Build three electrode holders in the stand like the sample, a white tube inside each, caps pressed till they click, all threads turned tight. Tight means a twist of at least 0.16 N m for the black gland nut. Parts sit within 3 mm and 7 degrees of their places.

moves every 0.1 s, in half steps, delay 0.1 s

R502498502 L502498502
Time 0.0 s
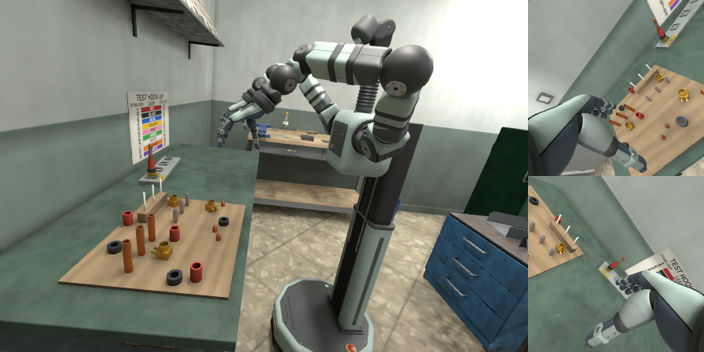C520 R471540514500600500400500494081t513490603i518589604m503590605r489590602e541475563 L486536414499600500600501505081t513510603i518411604m503411605r489410602e568483380

B501500502
B502499509
R502500500 B504498519
R502500500 L502500500 B506498529
B509498537
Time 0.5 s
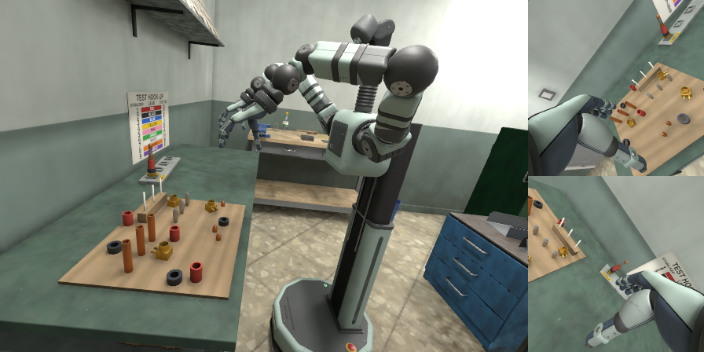C520 R468540506500600500401500488081t513490603i518589604m503590605r489590602e536475560 L489536408499600500599501511081t513510603i518411604m503411605r489410602e571483379

B511497545
B513496553
B514496560
B516496567
B517495573
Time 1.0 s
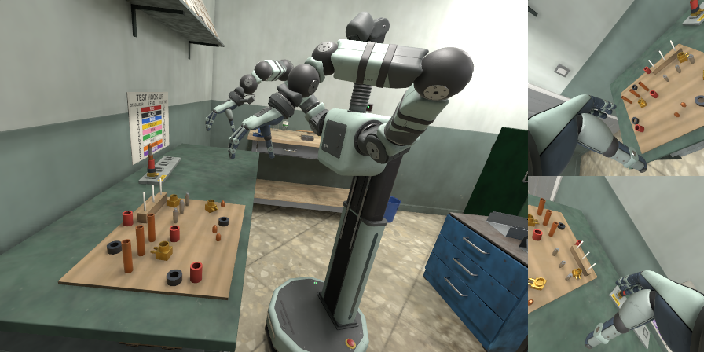C520 R460540476500600501406501467081t513490603i518589604m503590605r489590602e516475545 L501536385499600500595501532081t513510603i518411604m503411605r489410602e587483375

B518495576
B519495579
B519495582
B520494585
B520495583
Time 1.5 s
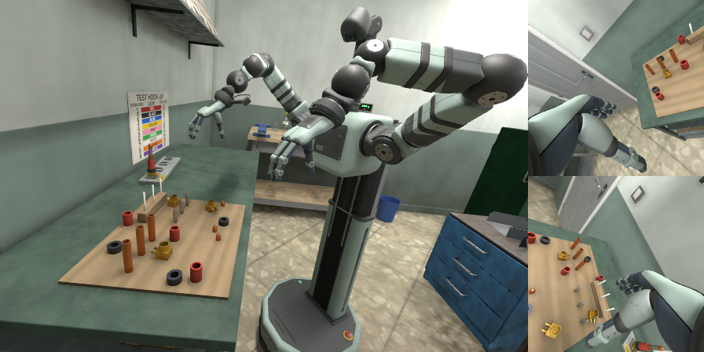C520 R459540434500600501420501441081t513490603i518589604m503590605r489590602e493475517 L526536359499600500581501559081t513510603i518411604m503411605r489410602e611483375

B519495582
B519495581
B518495578
B518495574
B516495568
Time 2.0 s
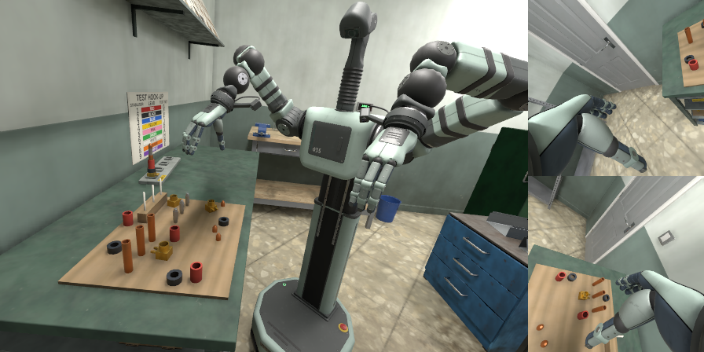C520 R469540398500600501438501422081t513490603i518589604m503590605r489590602e479475483 L553536343499600500563501578081t513510603i518411604m503411605r489410602e633483381

B515496563
B513496556
B511497548
B509497540
B507498532
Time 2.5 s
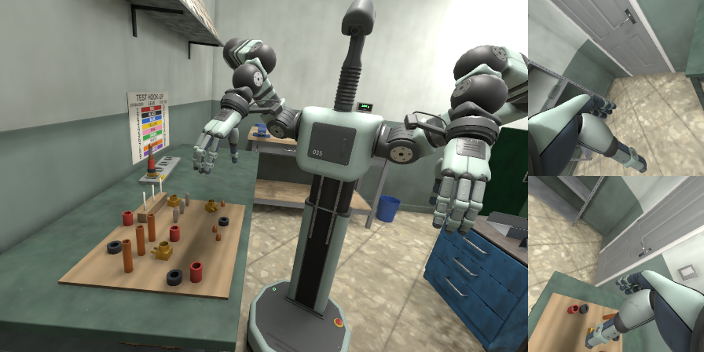C520 R484540373500600501455501411081t513490603i518589604m503590605r489590602e476475459 L577536336499600499545501589081t513510603i518411604m503411605r489410602e647483390

B505498523
B503499513
hold
hold
hold
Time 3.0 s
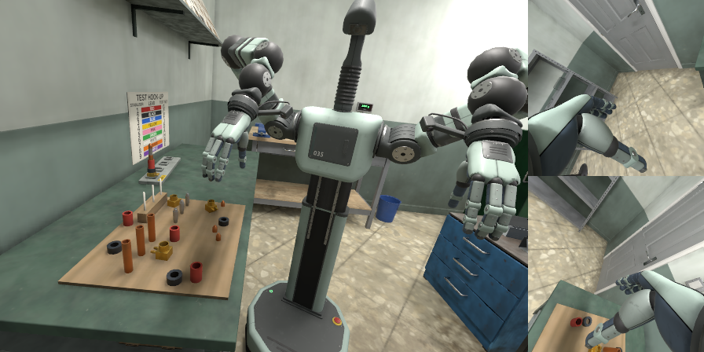C520 R487540369500600501458501409081t513490603i518589604m503590605r489590602e476475454 L581536335499600499542501591081t513510603i518411604m503411605r489410602e650483392

hold
hold
hold
R499506503e501508497 L499506503e497508497
R500520504e501524497 L500520504e497522497
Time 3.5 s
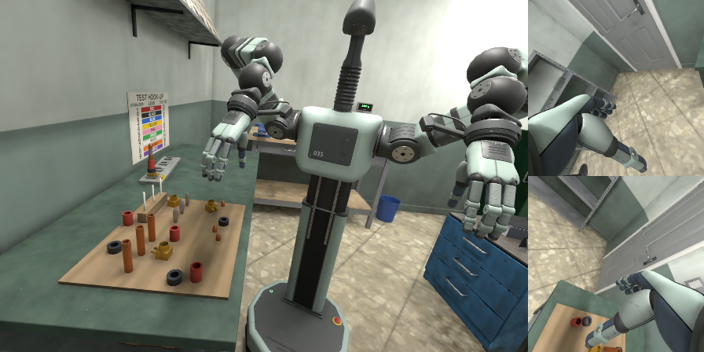C520 R486541369500600501458501409081t513490603i518589604m503590605r489590602e476476454 L581537335499600499542501591081t513510603i518411604m503411605r489410602e650484392

R500538504e500540496 L502538504e497538499
R501550502e500548494 L501548502e498546496
R501552502e500548494 L499550503e498546496
R501546502e498546496 L499546503e498544496
R499542503e499544498 L501542502e497542499
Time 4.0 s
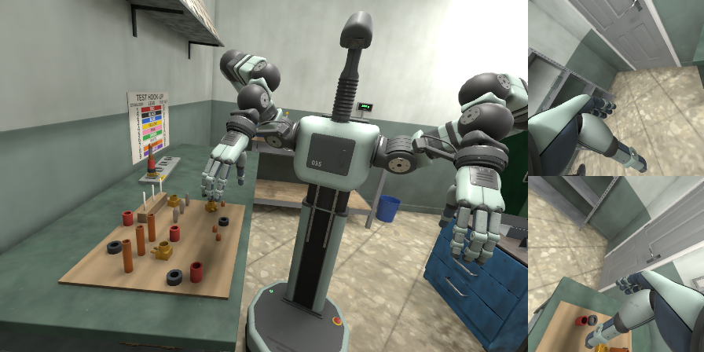C520 R487553369500600501458501409081t513490603i518589604m503590605r489590602e475487453 L581549335499600499542501591081t513510603i518411604m503411605r489410602e650495391

R500530504e502540499 L502530504e496540500
R500514504e504528500 L500514504e496526502
hold
hold
hold
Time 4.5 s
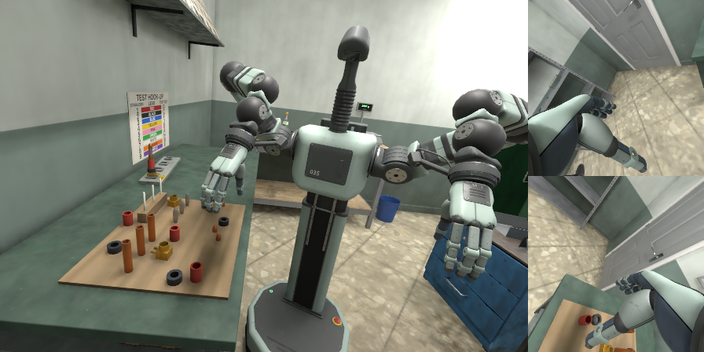C520 R487557369500600501458500409081t513490603i518589604m503590605r489590602e476492454 L581553335499600499542501591081t513510603i518411604m503411605r489410602e650500392

hold
E499500
E487499
E463498
E430497
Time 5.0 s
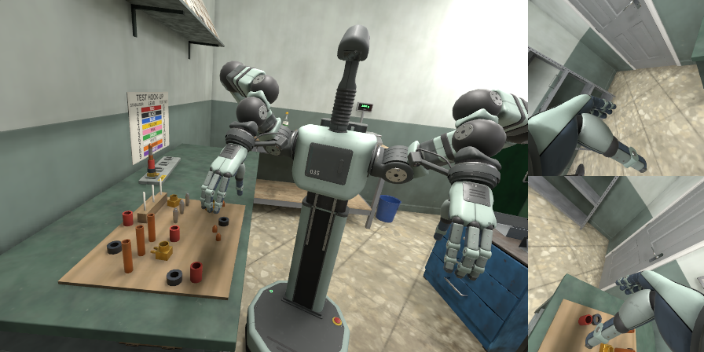C520 R487557369500600501458501409081t513490603i518589604m503590605r489590602e476493454 L581554335499600499542501591081t513510603i518411604m503411605r489410602e650500392

E397496
R499500503 E371495
E353494
E347493
E352494
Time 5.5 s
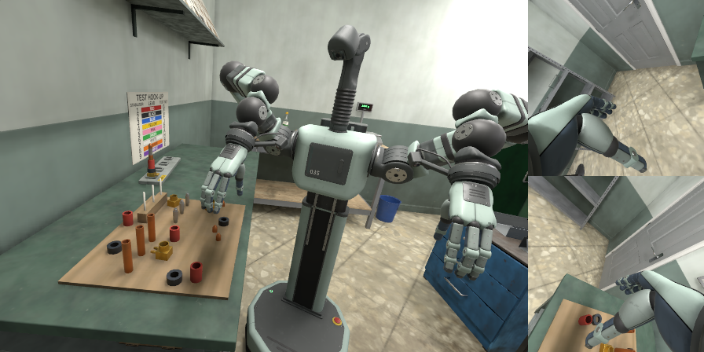C520 R486557369500600501458501409081t513490603i518589604m503590605r489590602e476493454 L581554335499600499542501591081t513510603i518411604m503411605r489410602e650501392

E367494
E392495
E425497
hold
hold
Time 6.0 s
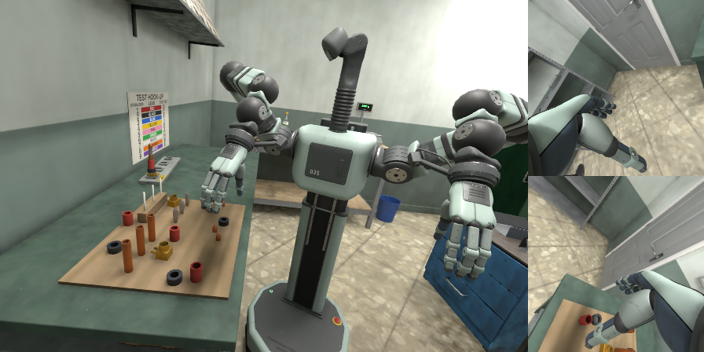C520 R486557369500600501458501409081t513490603i518589604m503590605r489590602e476493454 L581553335499600499542501591081t513510603i518411604m503411605r489410602e650500392

hold
hold
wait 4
Rr500495501
Ri501500500m501500500r500472498
Ri502500500m502500500r501448478
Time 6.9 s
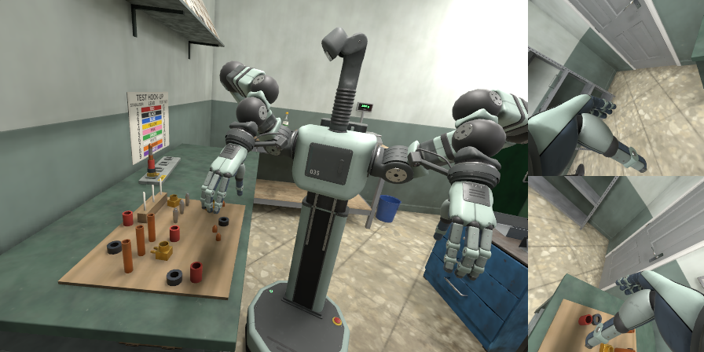C520 R486557369500600501458501409081t513490603i518589604m504590605r489580603e476493454 L581554335499600499542501591081t513510603i518411604m503411605r489410602e650500392

Rr502454460
Rr501475458
Rr501493477
Rr501499493
Rr500500496
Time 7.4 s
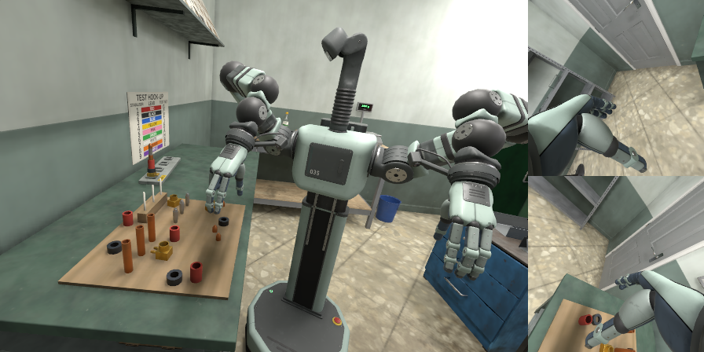C520 R486557369500600501458501409081t513489603i520589604m505590605r492533559e476493454 L581554335499600499542501591081t513510603i518411604m503411605r489410602e650500392

hold
R498504500500498500500
R494510497502496498500e500502496
R487518493502494496500e502500496
R483524490501490494500e502500498
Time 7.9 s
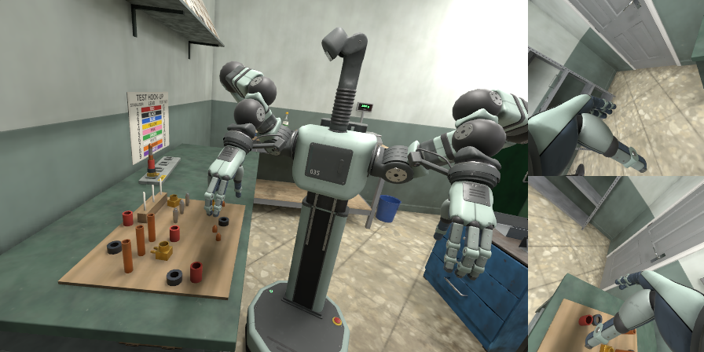C520 R485560368501600502461502408081t513489603i520589604m505590605r491534556e476493454 L581553335499600499542501591081t513510603i518411604m503411605r489410602e650500392

R475532488501488492500e500502498
R469534491501484492500e498502498 L500498502
R459536494499482492500e496502498
R451532496499480492500e496504500
R442530503497476494500e498504500
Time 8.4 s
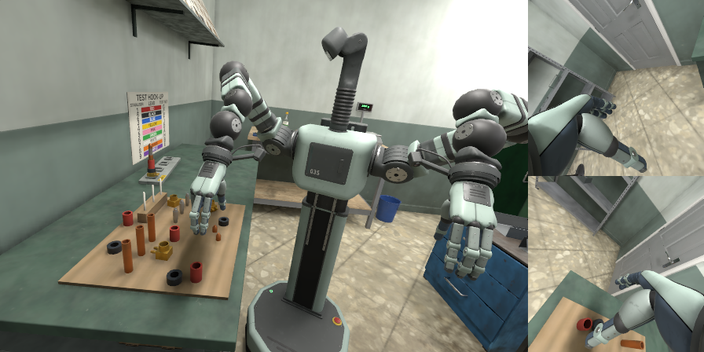C520 R475570365508600504477506403081t513489603i520589604m505590605r491534556e475493454 L581554335499600499542501591081t513510603i518411604m503411605r489410602e650500392

R437524512496474496500e498502500
R434518520494472499500e496500502
R434510528494472501500e496502502
R435504536496472504500e496502502
R438498544497472506500e496502502
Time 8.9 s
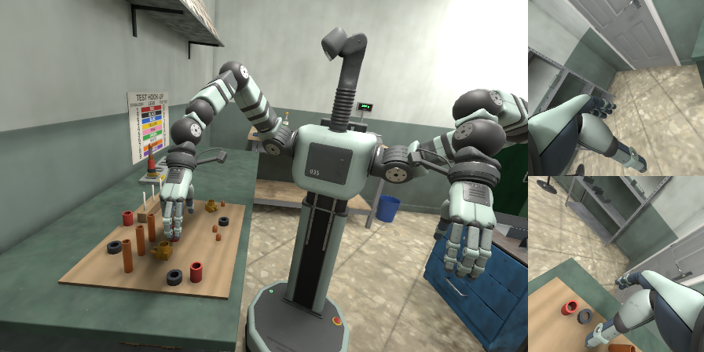C520 R457573372507600502502502400081t513489603i520589604m505590605r491534556e475492455 L581553335499600499542501591081t513510603i518411604m503411605r489410602e650500392

R444494547495474507500e496500502
R452492547497476506500e498502502
R460490546499478506500e498502500
R470490541499480506500e496502500
R477490532498484504500e496502500
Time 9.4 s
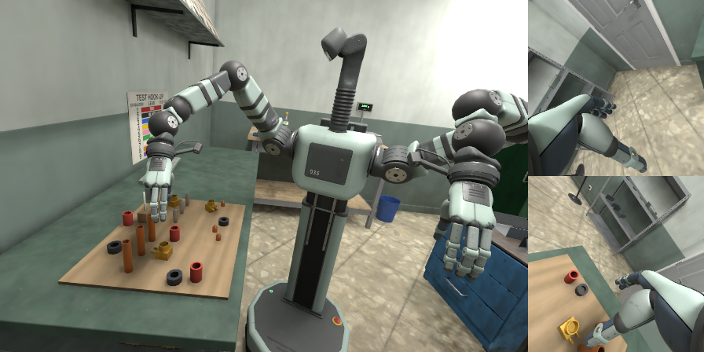C520 R446571382501600500521500402081t513489603i520589604m505590605r491534556e475492457 L581553335499600499542501591081t513510603i518411604m503411605r489410602e650500392

R486494523500490502500e496504498
R493498513
hold
R502498502
hold
hold
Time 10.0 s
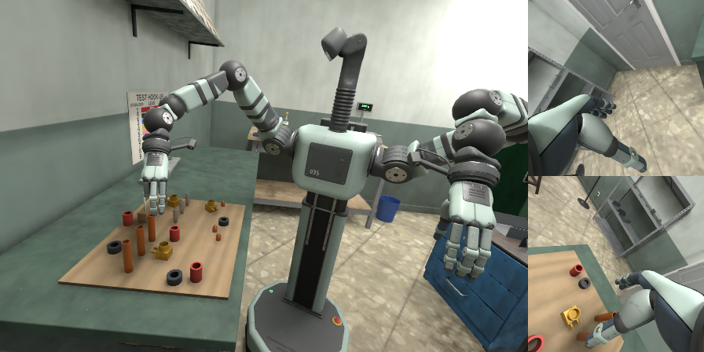C520 R444571385500600500525500403081t513489603i520589604m505590605r491534556e474492457 L581553335500600499542501591081t513510603i518411604m503411605r489410602e650500392

hold
hold
R502498504
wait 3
R500510502498482500500t500503501i500494501m500497500
R502524502500464502500t500506501i500491501m500493500
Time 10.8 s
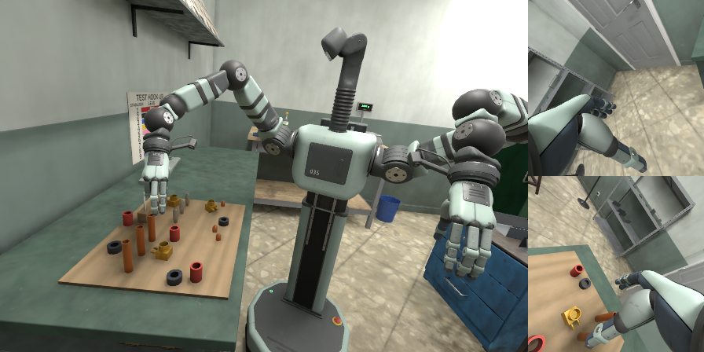C520 R445572385500600500533500406081t513491604i520585605m505588605r491534556e473493457 L581553335499600499542501591081t513510603i518411604m503411605r489410602e650500392

R500542502500446502500t500509501i500489501m500491500
R500548502500436500500t500510500i500490500m500490500
R500552502500430500500t500511500i500489500m500489500
R502554502500430500500t500511500i500489500m500489500
R502562504500438500500t500511500i500496500m500489500
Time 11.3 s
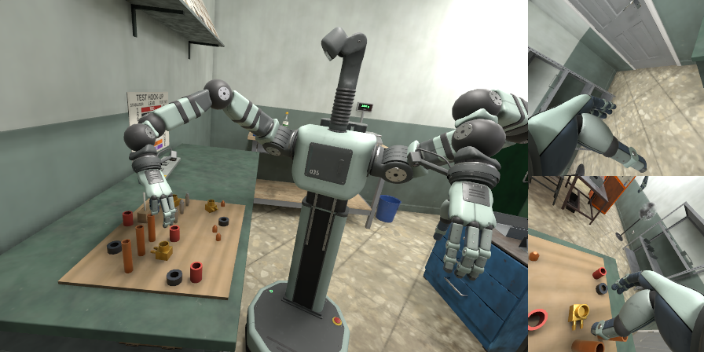C520 R445584384500600500577500436053t513505604i520569606m505573605r491534556e462512450 L581553335500600499542501591081t513510603i518411604m503411605r489410602e650500392

R502568504500446500500t500505500i500496500m500495500
R502562504500468500500t500504500m500496500
R502552504t500503500i500497500
R502528504t501513498i500493499m500493498r500500498
Rt500501500i501500500m500499500r501500500
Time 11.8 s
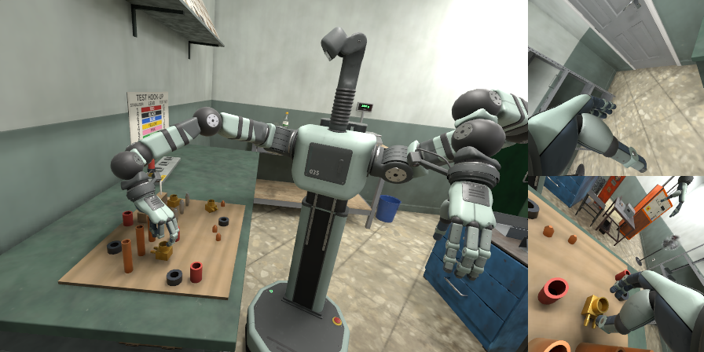C520 R444598385500600500590500457037t513515604i520564605m505565605r491534555e458529446 L581553335500600499542501591081t513510603i518411604m503411605r489410602e650500392

R502498502i500502500r500500501
Rr500500501
R504500502i500501500
R504504502
R506508501
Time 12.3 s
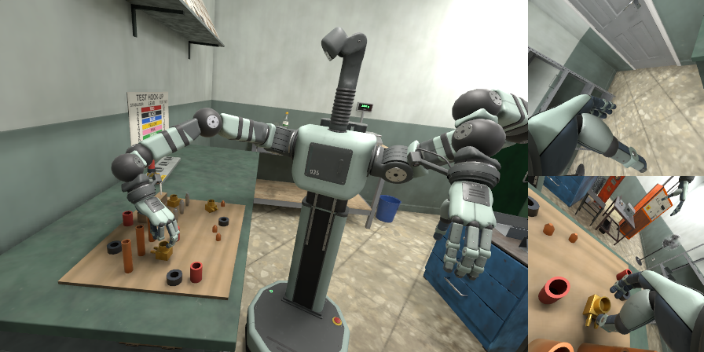C520 R445599385500600500590500457040t513513605i520565605m505565605r492534556e458529445 L581553335500600499542501591081t513510603i518411604m503411605r489410602e650500392

R506514501500498500500
R504518502
R502516502
R502510502
R502506502
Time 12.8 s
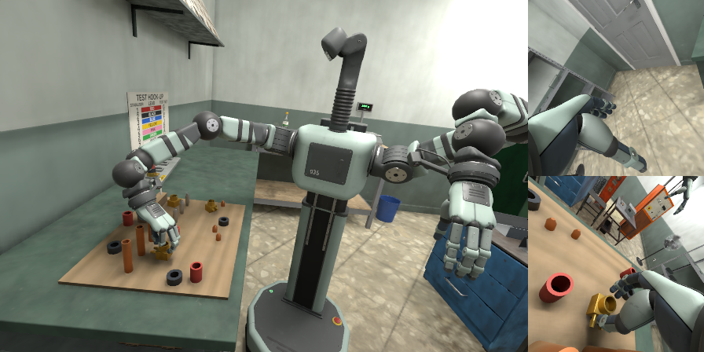C520 R445603385500600500591500458040t513513605i520565605m505565605r492534556e458531444 L581553335500600499542501591081t513510603i518411604m503411605r489410602e650500392

hold
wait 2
Rt500504500i500496500m500496500
Rt500506500i500495500m500495500
Ri500495500m500495500
Rt500505500i500495500m500495500
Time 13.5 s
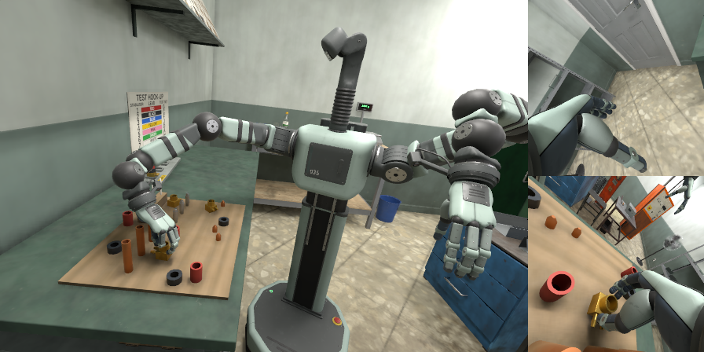C520 R445603385500600500591500458030t513518605i520561605m505561605r492534556e458532444 L581553335500600499542501591081t513510603i518411604m503411605r489410602e650500392

Rt500504500i500495500m500495500
Rt500504500i500495500m500499500
R502498504t500499500i500495500
Ri500495500m500501500
Rt500504499i500498499m500498499
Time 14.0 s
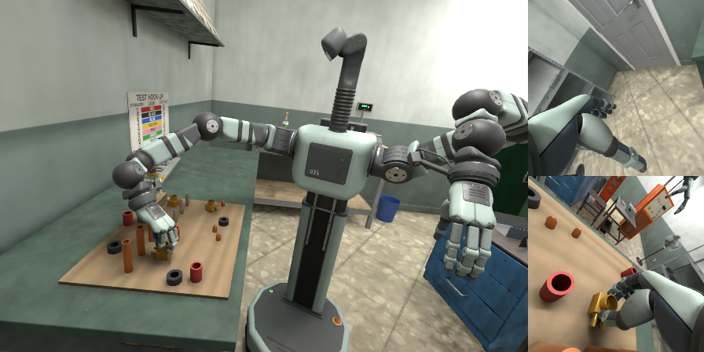C520 R445603385500600500591500458025t513520605i520555606m505559605r492534556e458531444 L581553335500600499542501591081t513510603i518411604m503411605r489410602e650500392

Rt501509498i499497499m500495499r500500498
Rm500496499
Rt501507499r500500497
Ri499495499m500499500
Rm500498500r500500498
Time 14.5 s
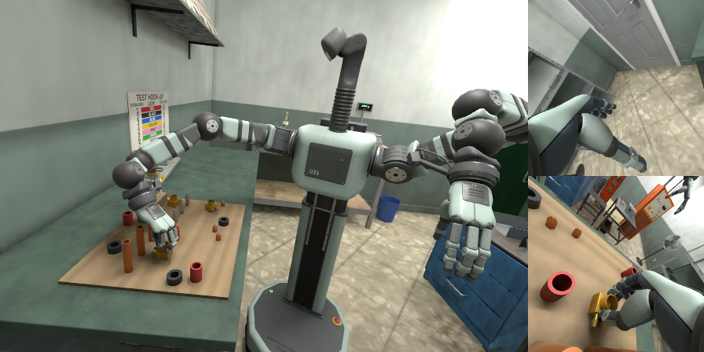C520 R445603385500600500591500458021t513522604i520555606m505555605r492534553e458531444 L581553335500600499542501591081t513510603i518411604m503411605r489410602e650500392

Rt501508498i499494498m500498499r500500498
Rt501510498i499493498m500497499r500500498
Rr500500498
R502494502r500500498
R502488502r500500498
R501472508500504500500
R497452516500508500500
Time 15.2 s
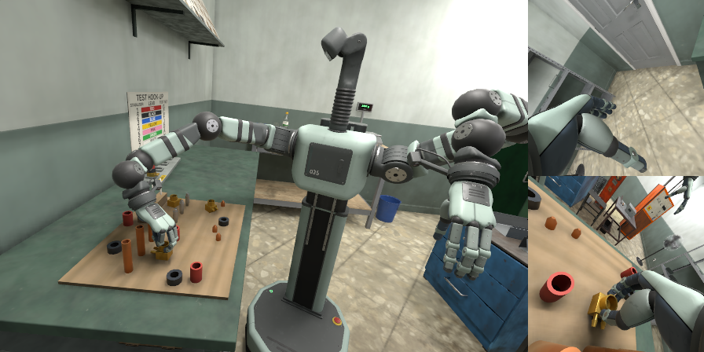C520 R445601385500600500590500457020t512522605i520555605m505554605r492534549e458530445 L581554335500600499542501591081t513510603i518411604m503411605r489410602e650500392

R491428531500514500500t501511497i499492498m500497499r500501499
R484412548500524500500t501512497m500496499
R478410564500534500500t501514496i499491497m500495498r500501499
R471420579500542500500r500501499
R466442589500548500500t502514496
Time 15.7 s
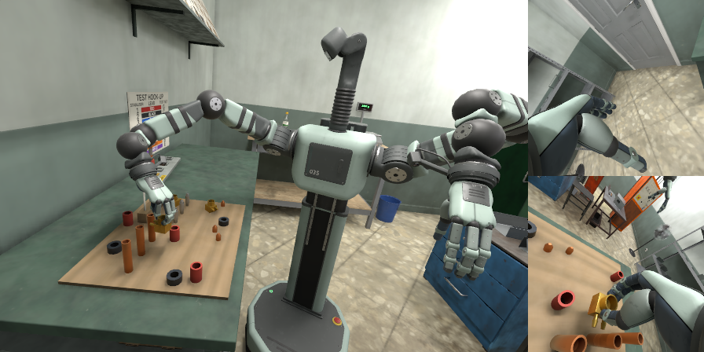C520 R439581398500600500577500436019t512523604i520554605m505554604r492535547e460508457 L581553336500600499542501591081t513510603i518411604m503411605r489410602e650500392

R459460598500552500500r500501499
R457474600500554498500
R455478605500558498500
R455478605500558500500
R456476607500556502500
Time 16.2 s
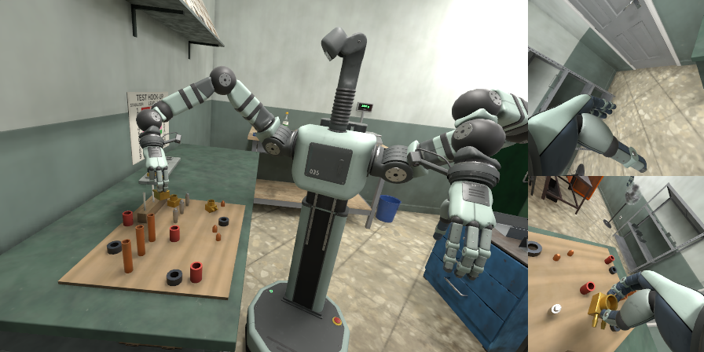C520 R427574424501600499536499407019t512523604i520555605m505554604r492536547e466492475 L581553336500600499542501591081t513510603i518411604m503411605r489410602e650500392

R457476604500556500500e526472540
R457478604500556500500e522478516
R457478600502556500500e518484498
R457478602502558500500e511490493
R457478604500558500500e505498489
